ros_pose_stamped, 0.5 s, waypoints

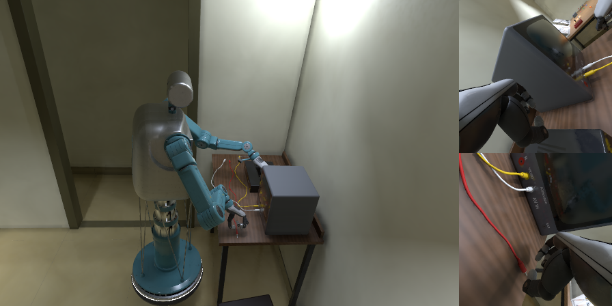R 339 -312 33, -9 -46 -88, 98 -19 0, 12, tips 17 28 106, 17 66 108, 6 43 74. L 602 -16 114, 30 -26 -92, -39 84 -37, 12, tips 18 -28 107, 18 -66 107, 6 -43 75. Base. Camera -92 -1327 1149, 28 81 -51, 96 -27 8
right_pose: {position: {x: 0.3391, y: -0.3116, z: 0.0325}, orientation: {x: 0.749, y: 0.617, z: -0.187, w: 0.155}}
right_gripper: {position: 0.0120}
right_thumb: {thumb_x: 0.0172, thumb_y: 0.0276, thumb_z: 0.1061}
right_index: {index_x: 0.0173, index_y: 0.0661, index_z: 0.1077}
right_middle: {middle_x: 0.0065, middle_y: 0.0431, middle_z: 0.0742}
left_pose: {position: {x: 0.6021, y: -0.0156, z: 0.1135}, orientation: {x: -0.226, y: 0.953, z: -0.164, w: 0.116}}
left_gripper: {position: 0.0117}
left_thumb: {thumb_x: 0.0175, thumb_y: -0.0280, thumb_z: 0.1066}
left_index: {index_x: 0.0176, index_y: -0.0660, index_z: 0.1074}
left_middle: {middle_x: 0.0064, middle_y: -0.0435, middle_z: 0.0745}
base: {forward: 0.0000, left: 0.0000, turn_left: 0.000}

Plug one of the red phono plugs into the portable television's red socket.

right_pose: {position: {x: 0.3401, y: -0.3110, z: -0.0019}, orientation: {x: 0.759, y: 0.604, z: -0.190, w: 0.151}}
right_gripper: {position: 0.0026}
right_thumb: {thumb_x: 0.0183, thumb_y: 0.0352, thumb_z: 0.1042}
right_index: {index_x: 0.0186, index_y: 0.0584, index_z: 0.1053}
right_middle: {middle_x: 0.0065, middle_y: 0.0431, middle_z: 0.0712}
left_pose: {position: {x: 0.6023, y: -0.0153, z: 0.1133}, orientation: {x: -0.226, y: 0.953, z: -0.164, w: 0.116}}
left_gripper: {position: 0.0123}
left_thumb: {thumb_x: 0.0174, thumb_y: -0.0275, thumb_z: 0.1064}
left_index: {index_x: 0.0175, index_y: -0.0661, index_z: 0.1074}
left_middle: {middle_x: 0.0062, middle_y: -0.0435, middle_z: 0.0749}
base: {forward: 0.0001, left: 0.0000, turn_left: 0.000}
